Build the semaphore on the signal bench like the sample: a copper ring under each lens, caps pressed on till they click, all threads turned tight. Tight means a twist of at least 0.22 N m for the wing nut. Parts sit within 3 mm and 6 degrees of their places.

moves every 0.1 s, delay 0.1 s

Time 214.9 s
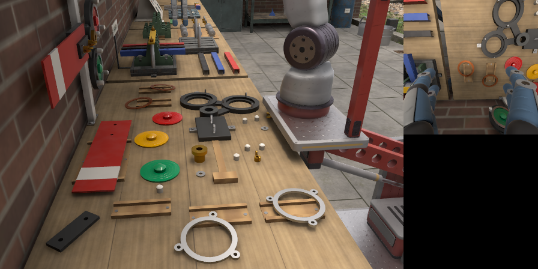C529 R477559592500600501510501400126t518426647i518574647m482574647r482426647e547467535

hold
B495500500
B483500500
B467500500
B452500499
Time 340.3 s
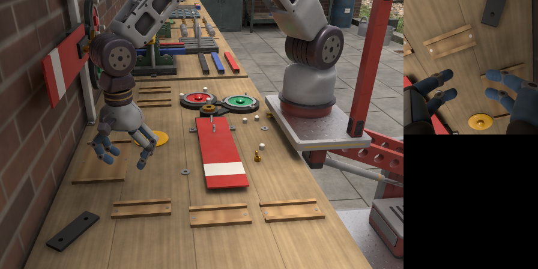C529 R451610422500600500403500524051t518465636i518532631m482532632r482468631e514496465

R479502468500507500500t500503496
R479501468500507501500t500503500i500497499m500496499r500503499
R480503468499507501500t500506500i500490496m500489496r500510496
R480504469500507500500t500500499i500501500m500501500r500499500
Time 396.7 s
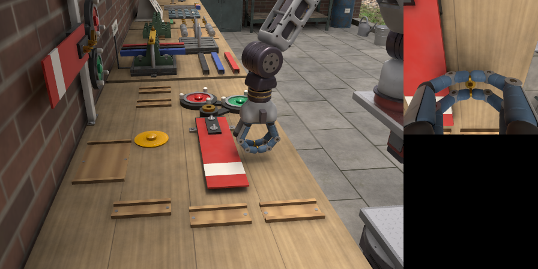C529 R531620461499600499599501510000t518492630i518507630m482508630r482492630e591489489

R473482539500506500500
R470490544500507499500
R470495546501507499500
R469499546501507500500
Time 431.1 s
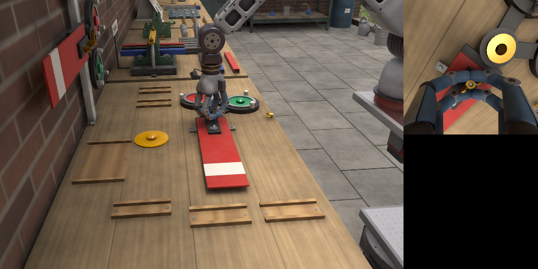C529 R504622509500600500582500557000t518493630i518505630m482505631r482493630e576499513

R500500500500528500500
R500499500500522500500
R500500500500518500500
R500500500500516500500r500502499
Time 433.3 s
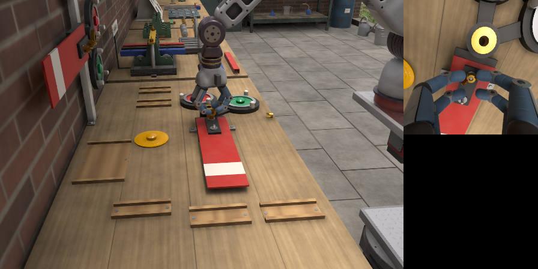C529 R504617509499600500582501558016t518485631i518517631m482515630r482484631e579496514

R500500500500442500500
R500500500500442500500r500501500
R500500500500443500500
R500501500500443500500
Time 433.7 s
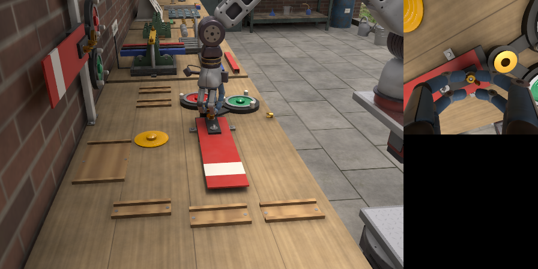C529 R504617509500600500514500599014t518485631i518515630m482515630r482485631e578496514

R500501500499443500500
R500500500499442500500
R500500500500442500500
R500500500500442500500
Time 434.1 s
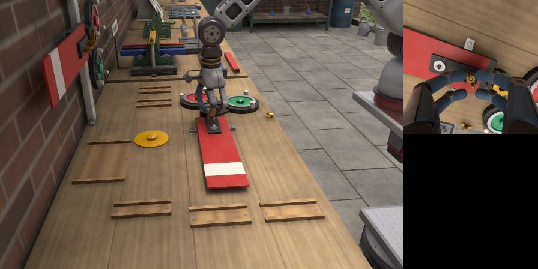C529 R504617509500600500431500572014t518485631i518515630m482515630r482485631e578497514

R500500500500442500500
R500500500499443500500
R500500500499443500500
R500500500500442500500
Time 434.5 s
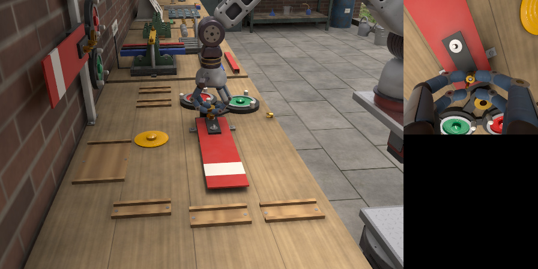C529 R504617509500600499401500511014t518485631i518515630m482515630r482485631e578497514

R500500500500454500500
R500500500500476500500
hold
hold
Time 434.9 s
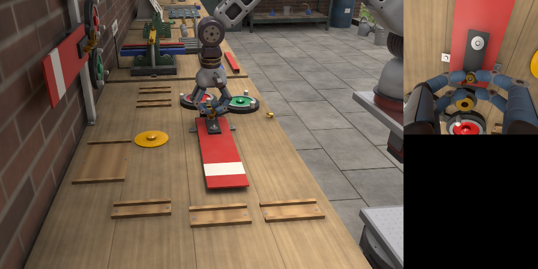C529 R504617509500600500405500469014t518485631i518515630m482515630r482485631e578497514

R500500500500500500500
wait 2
R501500500500501500500
R501500500500505500500
R501500500500521500500
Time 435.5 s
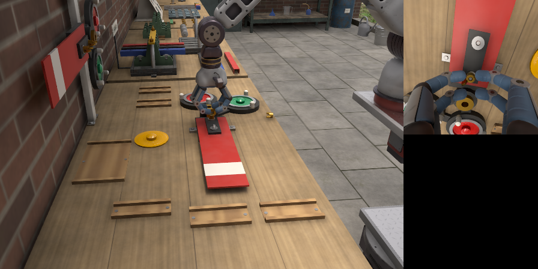C529 R504617509500600500404500471014t518485631i518515630m482515630r482485631e578497514

R500500500500539500500
R500500500500549500500
R500500500500551500500
R500500500500551500500
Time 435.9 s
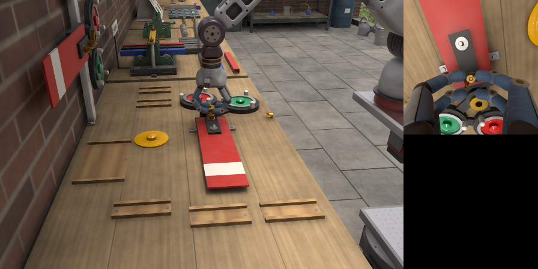C529 R504617509500600499405500531014t518485631i518515630m482515630r482485631e579496514

R500501500501548500500t500502500i500498500m500499500r500502500
R500507500501532500500t500505500i500495500m500495500r500505500
R500513500500515500500r500505500
R500513500t500504500i500495500m500495500r500505500
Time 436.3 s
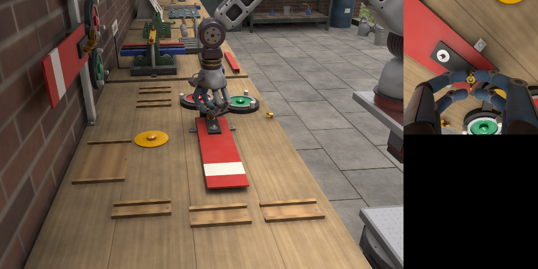C529 R504620509500600500430500571006t518489631i518512630m482512630r482489631e577498513

R500508500t500504500i500495500m500495500r500505500
Rt500504500i500495500m500495500r500505500
R500501500500500500500t500499499i500499499m500499499r500501499
R500501500500505500500t500505495i500491494m500491494r500509493
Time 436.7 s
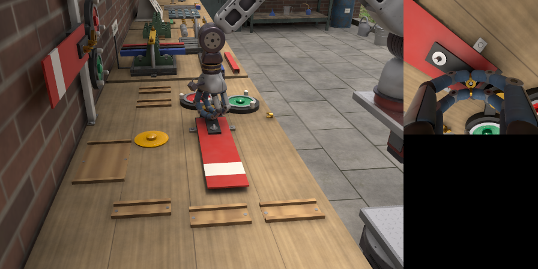C529 R504621509500600500430500572001t518491631i518509631m482509631r482492631e577499514

R500502500500511500500t500511491i500483487m500483487r500518487
R500501500500521500500t500515489i500478483m500478483r500522483
R500500500500530500500t500514490i500479485
R500500500500535500500
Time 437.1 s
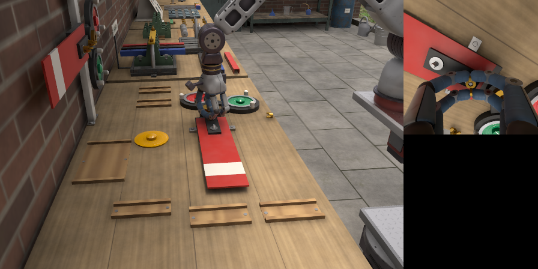C529 R504622509500600500457500590000t518492630i518507629m482508630r482493629e577499514

R500500500500535500500
R500500500500527499500
R500500500500519499500
R500500500500499500500
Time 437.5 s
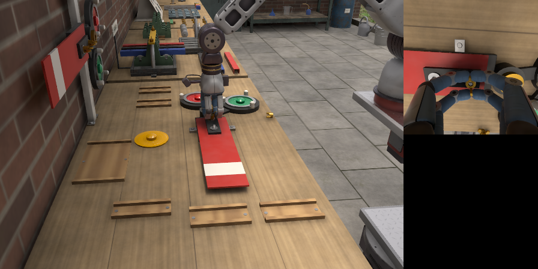C529 R504622509500600500488500599000t518492630i518507629m482509630r482493630e576499514

hold
hold
hold
hold
R500500500500506500500
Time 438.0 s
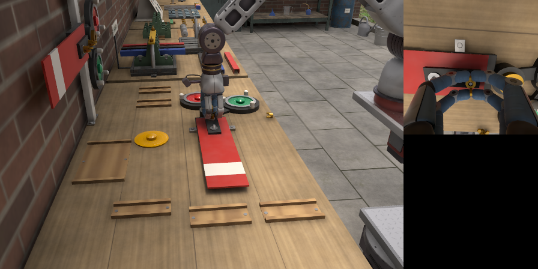C529 R504622509499600500482500598000t519492630i518507630m482508630r482492630e577499514

R499500501500512499500
R499500501500516499500
R499500501500517500500
R500500500501517500500
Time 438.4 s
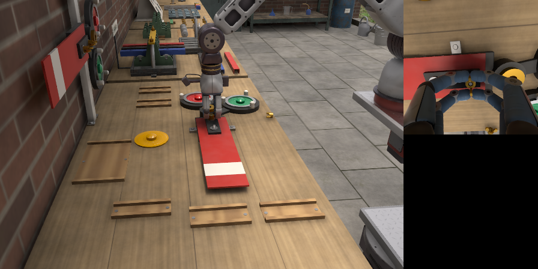C529 R504622509500600500501500600000t518491630i518507630m482508630r482493630e577499514

R500500500500516500500
R500501500500511500500
R499501501500506500500
Rm500476482r500521484
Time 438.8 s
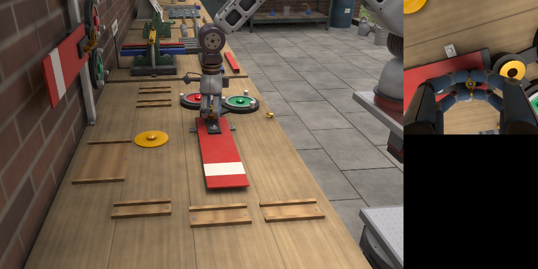C529 R504622509500600500515500599000t518491630i518506630m482509630r482493630e577499513

hold
Rt500511493i500485489m500481487r500516489
R499500501t500504498i500494497m500493497r500506497
Rt500499500i500500501m500499500r500501500
Ri500501500m500501500r500499500
R500500500
R500500500t500500499i500502499m500501499r500499499
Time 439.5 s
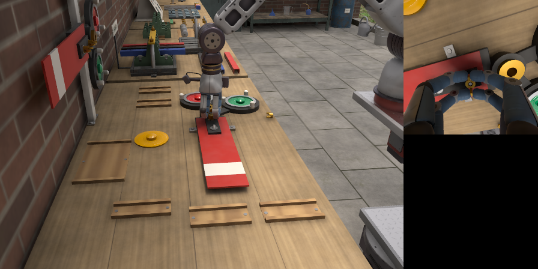C529 R504621509500600500516500599002t518489631i518507630m482510631r482492630e577499513

R500499500t500498500i500503500m500503500r500497500
R500492501t500493500i500509500m500507500r500492500
R503484502t500498499i500504500m500502500r500497500
R513477506t500497499i500505500m500503500r500495500
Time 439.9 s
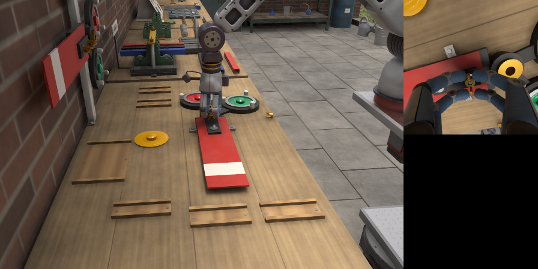C529 R504618509500600500516500599013t518484630i518513630m482515630r482487630e578497514

R525477510500501499500t500496500i500506500m500504500r500494500
R537482515t500492501i500510501m500508500r500491501
R544490518500502500500t500490501i500511501m500510500r500489501
R549495521t500489500i500512500m500511500r500488500
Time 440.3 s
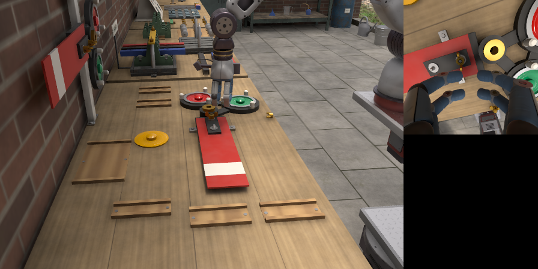C529 R518611515500600500518500598029t518477631i518522630m482522630r482479631e588486517

R550498521t500492501i500509500m500509500r500490500
R549503521500501499500
R547507520500502499500t500499500
R543514518r500499500
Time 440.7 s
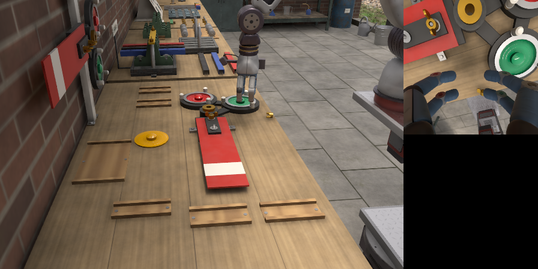C529 R537612523500600500520500598045t518469631i518530630m482531631r482469631e599478521

R537519515500501500500
R526521511
R515518506
R506512503
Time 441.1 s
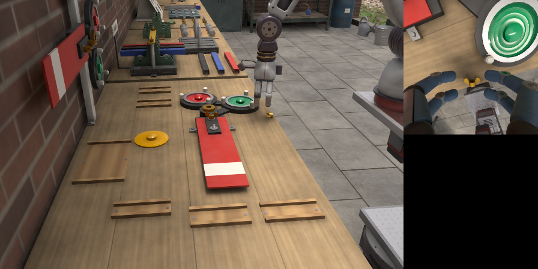C529 R549621528500600500521500598045t518469631i518530630m482531631r482469631e600478524

hold
hold
hold
R498510498505499498500
R498521497509497498500i500498500m500498500r500502500
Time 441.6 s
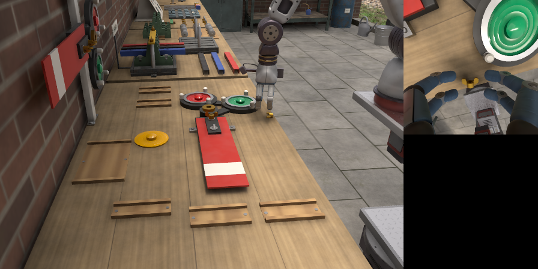C529 R549622528500600502520498598045t518469631i518530630m482531631r482469631e598479523

R498524497507497498500t500504500i500495500m500495500r500505500
R500517499t500507500m500492500r500509500
R499510500i500495500m500495500r500505500
Ri500495500m500495500r500505500
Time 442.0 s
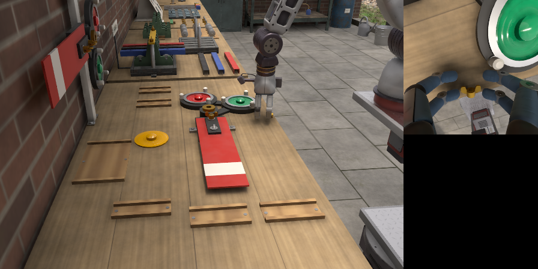C529 R549630528502600508518492598036t518474631i518526630m482525631r482475631e591484521

Rt500502500i500495500m500499500r500501500
Rt500502500m500499500
Rt500503500m500500499
Rt500499499m500497499r500503499
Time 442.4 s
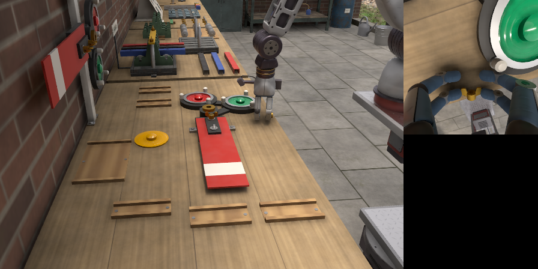C529 R549630528502600508518492598028t518477631i518521630m482525631r482475631e591484521

Rt500501499i500496499m500494498r500506498
Rt500501499i500496498
Rt500501499m500494498r500506498
Ri500498499m500493498r500507498
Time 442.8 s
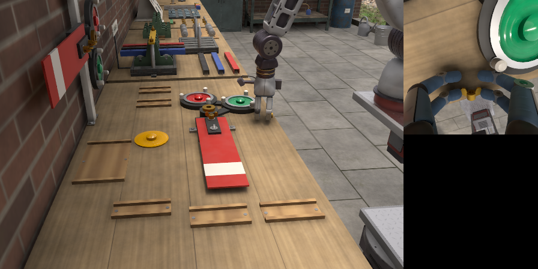C529 R549630528502600508518492598023t518478629i518517629m482525630r482476631e591484521

Rt500501499i500498499r500507497
hold
hold
hold
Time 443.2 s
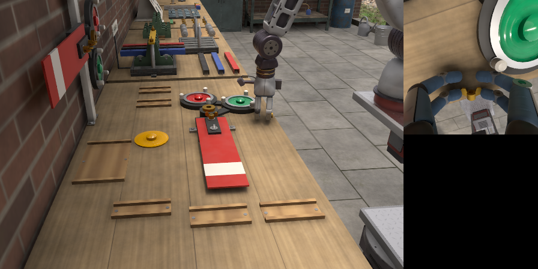C529 R549630528502600508518492598020t518479629i518516628m482525631r482476630e591484521

hold
hold
hold
hold
Rm500492497
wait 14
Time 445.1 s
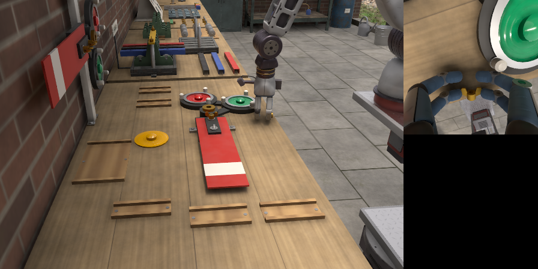C529 R549630528502600508518492598020t518479629i518516628m482525631r482476630e591484521

hold
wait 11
R500492499500499501500
R499483498498497503500
R497477495494493507500
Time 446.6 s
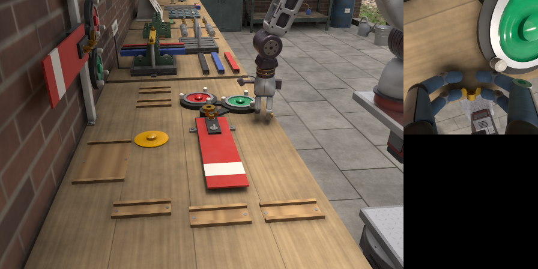C529 R549628528501600508517492598020t518479629i518516628m482525631r482476630e594482521

R494478493491490511500
R493484492492490512500
R494491494493492511500
R495496494494492510500
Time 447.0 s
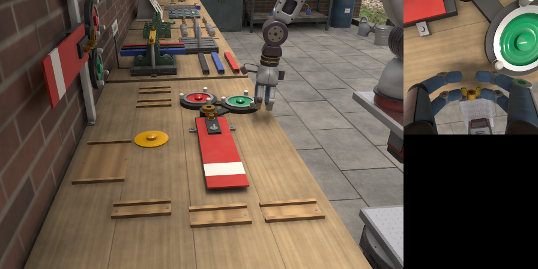C529 R546620524487599497505504600020t518479629i518516628m482525631r482476630e602476523

R496496495494492510500
R496497494494493509500
R496498495495494509500
R496499495496493509500
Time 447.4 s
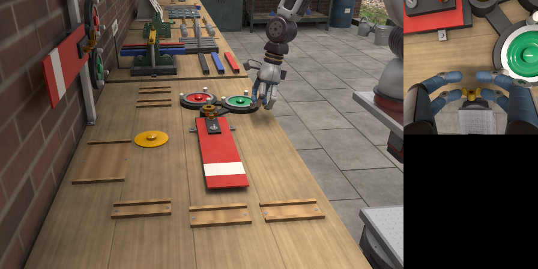C529 R544619522475596487494512599020t518479629i518516628m482525631r482476630e604475525

R496498496496493509500
R496498495496494508500
R495499494496493510500
R494499493495492513500
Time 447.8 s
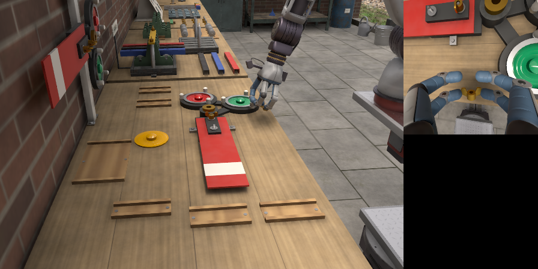C529 R542618520465592480484515597020t518479629i518516628m482525631r482476630e604476527

R494499494495491515500
R492499492494490517500
R491500490494488521500
R490501488494488524500
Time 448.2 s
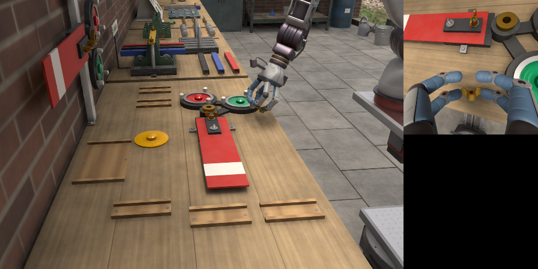C529 R539618516450580467467517593020t518479629i518516628m482525631r482476630e599479531

R490502488495489525500
R489504488496489526500
R490507489496490526500
R492510491497493521500
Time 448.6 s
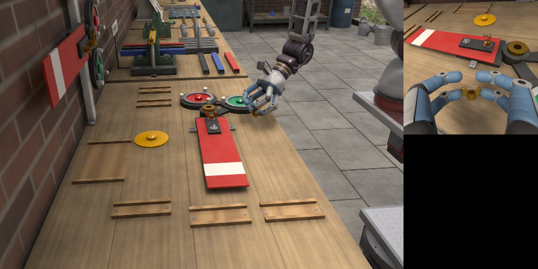C529 R534618511432557454448508585020t518479629i518516628m482525631r482476630e586491538

R495512493498496515500
R497510496499498508500
R499506499499499503500
hold
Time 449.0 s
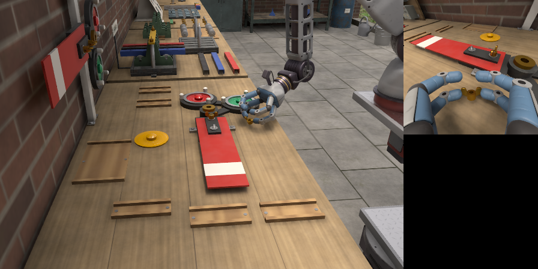C529 R532622509426543449443500582020t518479629i518516628m482525631r482476630e578501541

hold
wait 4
R501500499
hold
hold
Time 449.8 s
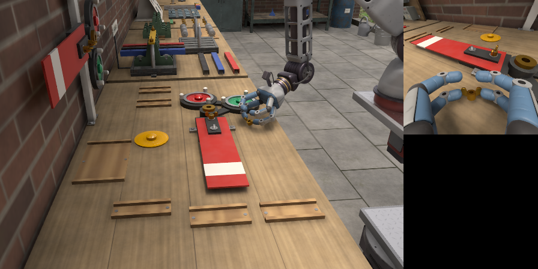C529 R533622508426543448443500582020t518479629i518516628m482525631r482476630e578501541

hold
R500500501
R500501502
R500503502500499501500
R500504501
R500504500
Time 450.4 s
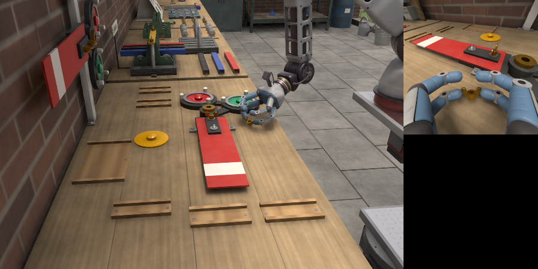C529 R533623509426542448442500582020t518479629i518516628m482525631r482476630e577502542

R500503500
R500500500
hold
hold
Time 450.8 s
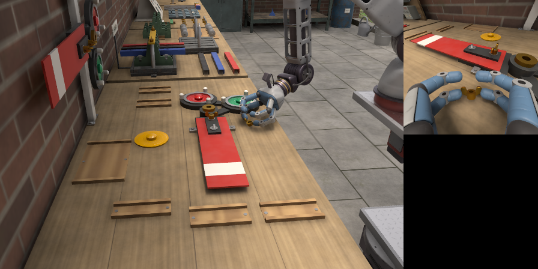C529 R533623509426542448442500582020t518479629i518516628m482525631r482476630e577502543

hold
hold
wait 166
R500499500
Rt500498501i500503501m500495498r500505498
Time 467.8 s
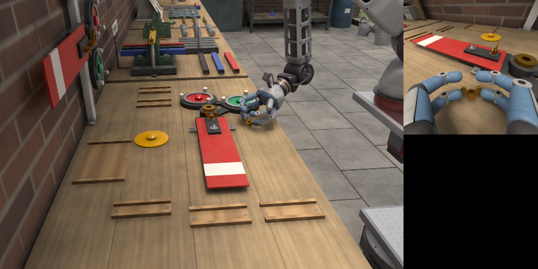C529 R533623509426542448442500582020t518479629i518516628m482525631r482476630e577502543

Rt500494501i500509502m500500499r500499499
Rt500491502i500514503m500505500r500494500
Rt500492502i500512502m500506500r500493501
R500499500t500495501r500494501
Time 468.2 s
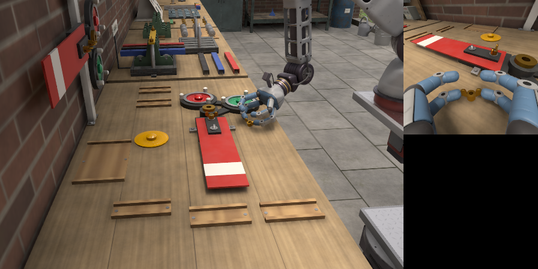C529 R533623509426542448442500582040t518471631i518528631m482528630r482472630e577502542

R500493500501500500500
R500487500504499500500i500498500m500498500r500502500
R500484500512495499500t500503500i500493500m500494500r500507500
R501486500519491498500t500506500i500490500m500491500r500510500
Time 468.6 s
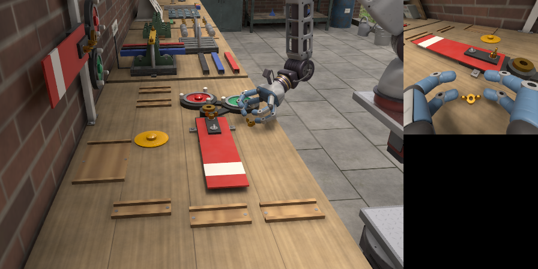C529 R532619509427546449440494580042t518470631i518528631m482528630r482472631e582496540

R502490501525488497500t500509500i500489500m500489500r500511500
R501495501528486497500t500510500i500495500m500490500r500507500
R501497501528483496500t500509500i500495500m500495500r500505500
R501498500527481495500t500500499i500499500m500499500r500501500
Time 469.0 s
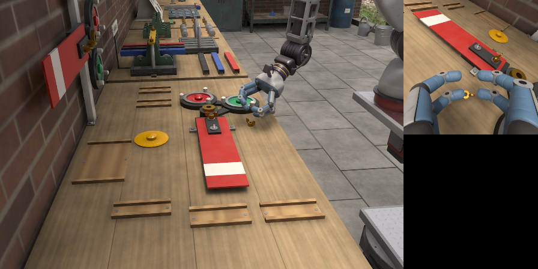C529 R533617509439566457426471560021t518481631i518518631m482517631r482482631e593483532

R501499501526480494500i500494498m500496498r500506498
R501499500525479494500t500498500i500499500m500499500r500502500
R501499501522480494500t500504500i500498500m500499500r500502500
R501499501519482494500t500502500
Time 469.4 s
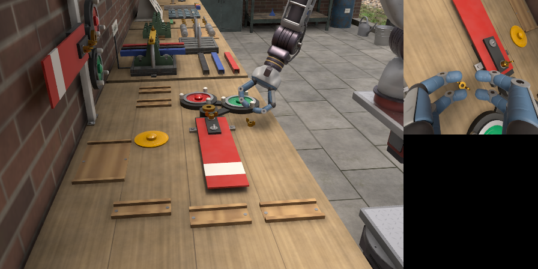C529 R534617510456584468411462524019t518480630i518515630m482515630r482485630e600478526

R500500501516484494500t500503499i500496499m500496499r500504499
R500500500514485494500t500502500i500500501m500500501r500500501
R500500500512486494500t500502500i500499500m500499500r500502500
R500500500511486494500t500502501i500502501m500501501r500498501
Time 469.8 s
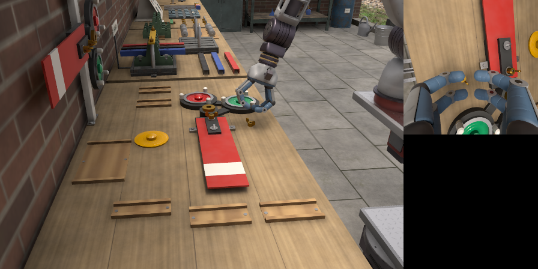C529 R535616510470593479405468495014t518484630i518514630m482514630r482487631e601477522

R501500500510485494500i500501500r500499500
R501500500510484493500
R501500500511484492500
R501502501512482491500
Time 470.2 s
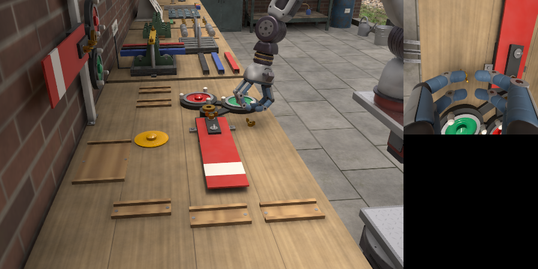C529 R535617510481597486406478473014t518485631i518515631m482514631r482485631e600478519

R501505501512478489500
R501508502511478489500
R500511501509483491500
R501510501506489494500
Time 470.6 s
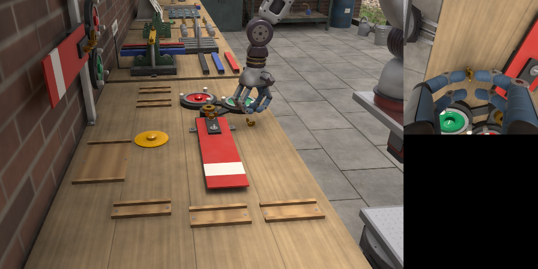C529 R536619511497600498416497446014t518485631i518515631m482514631r482485631e594482515

hold
hold
hold
R499512499500498500500
